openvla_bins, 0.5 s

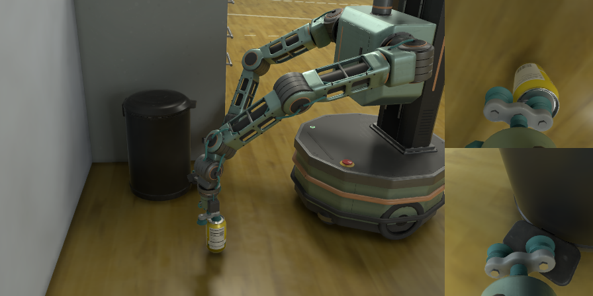R -81 115 1868, -56 81 -18, -69 -33 65, 40. L -41 229 1468, 0 89 45, 92 -18 36, 0. Camera 982, 2 -90 -44

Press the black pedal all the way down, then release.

127 143 135 128 128 128 255 122 52 109 149 99 140 0
